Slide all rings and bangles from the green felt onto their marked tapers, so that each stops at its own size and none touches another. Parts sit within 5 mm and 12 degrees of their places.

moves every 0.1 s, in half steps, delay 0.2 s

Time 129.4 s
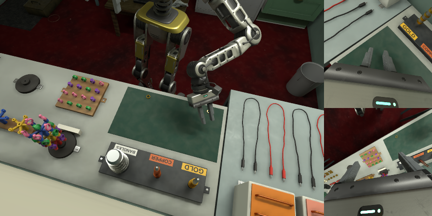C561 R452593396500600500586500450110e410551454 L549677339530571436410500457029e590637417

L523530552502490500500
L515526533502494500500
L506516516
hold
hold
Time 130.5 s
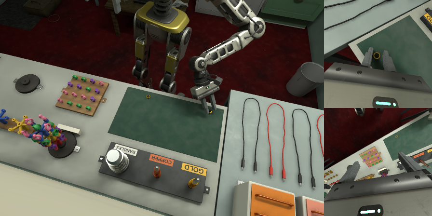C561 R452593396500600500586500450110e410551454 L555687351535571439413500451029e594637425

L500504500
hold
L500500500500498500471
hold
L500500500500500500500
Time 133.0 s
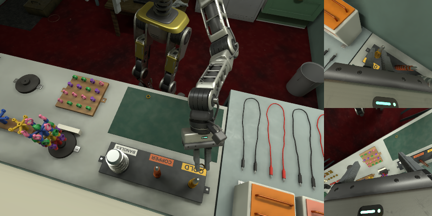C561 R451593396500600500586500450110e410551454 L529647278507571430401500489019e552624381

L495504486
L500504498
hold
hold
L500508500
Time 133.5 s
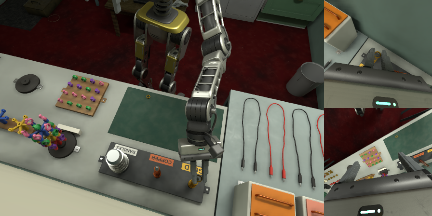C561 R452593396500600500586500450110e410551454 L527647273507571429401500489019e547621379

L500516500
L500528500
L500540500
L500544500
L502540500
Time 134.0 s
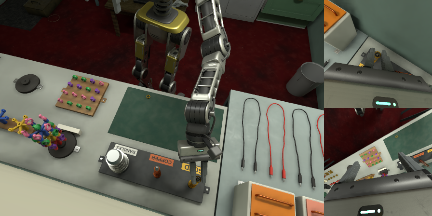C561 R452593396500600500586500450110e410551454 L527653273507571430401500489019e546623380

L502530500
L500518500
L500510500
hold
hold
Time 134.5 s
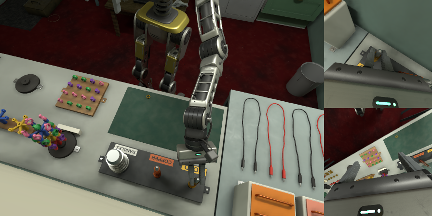C561 R452593396500600500586500450110e410551454 L527660273507571430401500489019e545625381

L500500500500500500510
L500500500500500500508
hold
hold
L500500502
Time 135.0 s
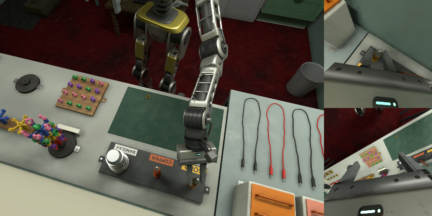C561 R452593396500600500586500450110e410551454 L527660273507571430401500489027e545625381

L496502521
L488504543500502500500
L479506566500504500500
L468510584500504500500e550546539
L461516590502506500500e544542540
L457518593502508500500e540534538
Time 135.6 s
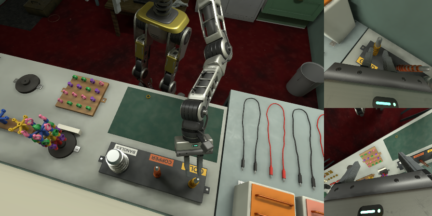C561 R452593396500600500586500450110e410551454 L524661284506570429400500491027e556634387

L459518593500508500500e536530537
L457518593500508500500
L455518593502508500500
L455520591502508500500
L455522591500508500500
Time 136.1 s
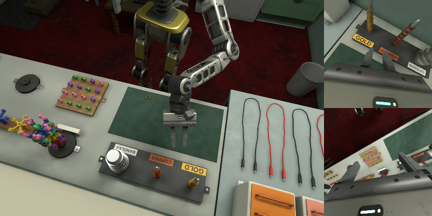C561 R452593396500600500586500450110e410551454 L512666310501570429400500498027e565642397

L455522591500508500500
L455522591502508500500
L457520591502506500500e493530529
L457522591500506500500
L455524589500508500500
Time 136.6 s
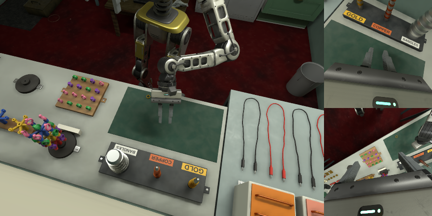C561 R452593396500600500586500450110e410551454 L500672335496571429400500506027e566648404

L455526589500508500500
L457526587500508500500
L460528582500508500500
L465528572500506500500
L473526553502504500500
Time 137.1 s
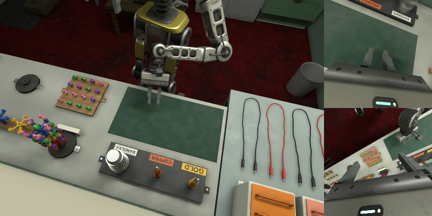C561 R452593396500600500586500450110e410551454 L488678360491570430401500513027e562656412

L483524532
L493516515
hold
hold
hold
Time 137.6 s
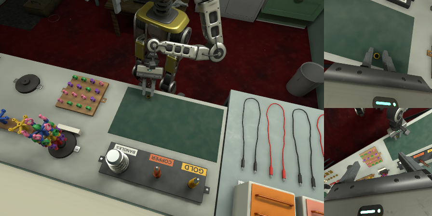C561 R452593396500600500586500450110e410551454 L483684370489571430401500515027e560659416

L500510498
L500522498
L500524500
L500516500
L498510502
hold
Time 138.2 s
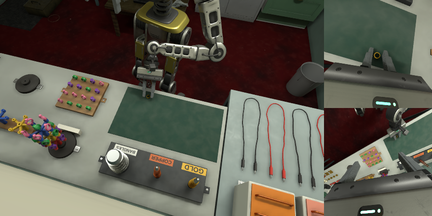C561 R452593396500600500586500450110e410551454 L483688370489571430401500516027e560659416

hold
L500500500500500500473
hold
hold
hold
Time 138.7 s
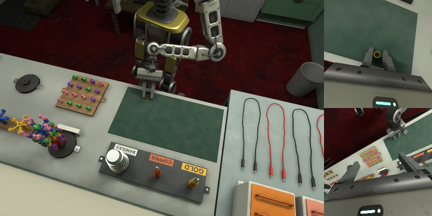C561 R452593396500600500586500450110e410551454 L483689370489571430401500515017e560659417

L502498498
L507482487
L513462471500498500500
L523452447500496500500
L533446428500494500500e513478471
L538448418500494500500
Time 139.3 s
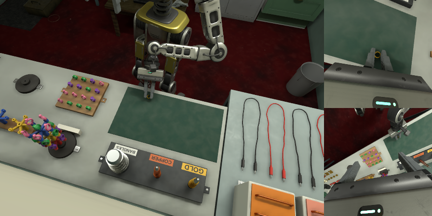C561 R452593396500600500586500450110e410551454 L485683366490571430401500515017e561657413

L539452414500492500500
L541454409498492500500
L541456409498492500500
L541458409500492500500
L541458409500492500500
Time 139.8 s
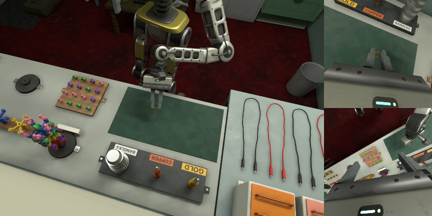C561 R452593396500600500586500450110e410551454 L496670342495571429400500508017e565648403

L543460407500492500500
L543462407498492500500
L543464409498492500500e487476473
L543464409500492500500e481476472
L541466407500494500500e477472468
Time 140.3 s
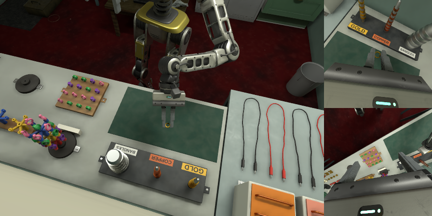C561 R452593396500600500586500450110e410551454 L507659317500571429400500500017e563640395

L543468405498494500500
L543470405498492500500
L541472407500492500500
L539476412500494500500
L536484418498494498500
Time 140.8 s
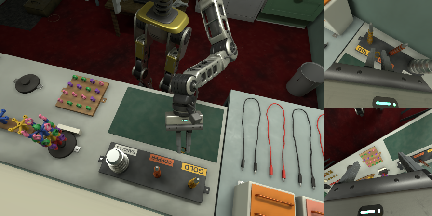C561 R452593396500600500586500450110e410551454 L519650291505571430400500493017e555630385

L528494437
L518502458
L510504479
L501502494500500500500
hold
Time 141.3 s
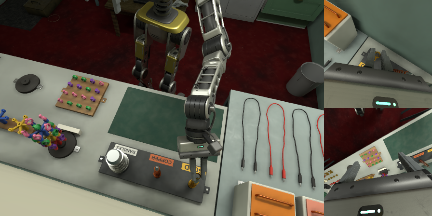C561 R452593396500600500586500450110e410551454 L527647273507571430401500490017e546621379

hold
L500506500
L500514500
L500522500
L500528500
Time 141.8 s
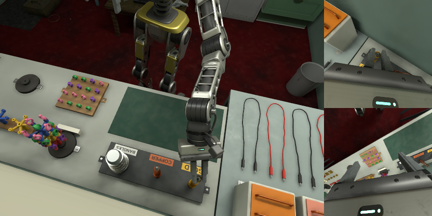C561 R452593396500600500586500450110e410551454 L527649273507571430401500490017e546622379

L502528500
L502526500
L500520500
L500512500
L500506500
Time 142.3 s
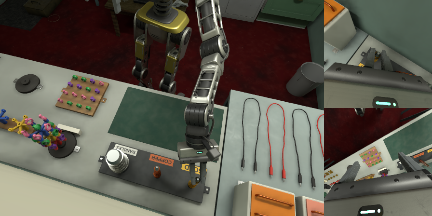C561 R452593396500600500586500450110e410551454 L527656273507571430401500490017e546624380

hold
hold
L500500500500500500510
L500500500500500500509
L500500502
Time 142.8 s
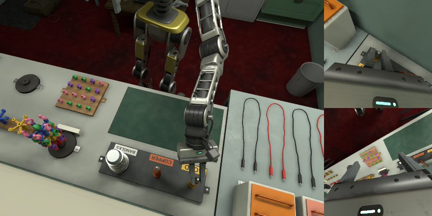C561 R452593396500600500586500450110e410551454 L527656273507571430401500490028e546624380

L498500520
L496498545500500500534
L493496569
L491490585
L491480593
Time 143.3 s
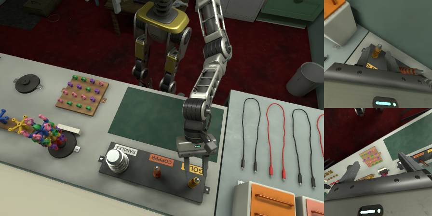C561 R452593396500600500586500450110e410551454 L526656282507570429401500490060e554630385

L491470593e554518533
L490462583
L493458571
L495464553
L497474534
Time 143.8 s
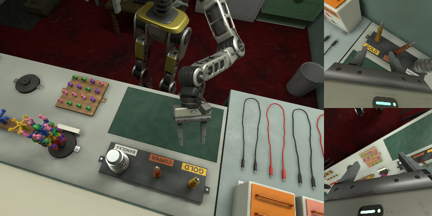C561 R452593396500600500586500450110e410551454 L524647306507570429401500490060e568634392

L498486516
hold
L500500500
hold
hold
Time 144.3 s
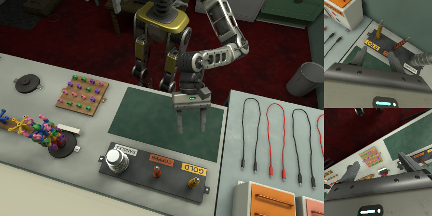C561 R452593396500600500586500450110e410551454 L524644310507571430401500490060e570633393

hold
hold
hold
hold
hold
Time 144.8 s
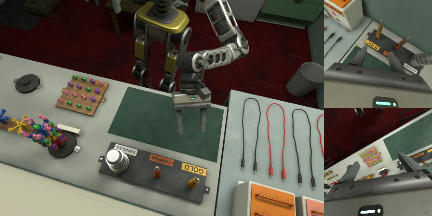C561 R452593396500600500586500450110e410551454 L524644310507571430401500490060e570633393

done
